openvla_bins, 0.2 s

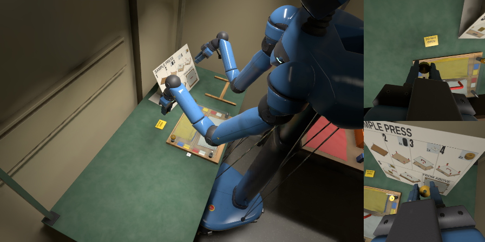R 104 -420 1484, -67 45 60, 8 -75 65, 28. L -88 -57 1206, -20 56 81, 66 -53 53, 28. Base. Camera 1069, 9 -65 -75

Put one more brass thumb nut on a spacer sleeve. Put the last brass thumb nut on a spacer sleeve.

121 160 118 129 127 128 0 138 147 131 125 129 123 0 128 128 128
